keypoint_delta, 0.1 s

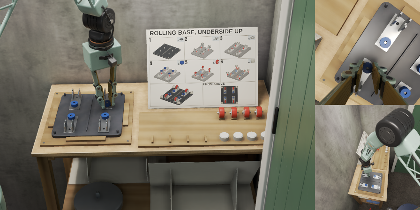R -216 1093 1572, 0 100 0, -90 0 -44, 24. Base. Camera 1145, -1 58 81, 100 2 0

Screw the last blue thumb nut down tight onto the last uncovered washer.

R500500500494500487506500513 B500500500
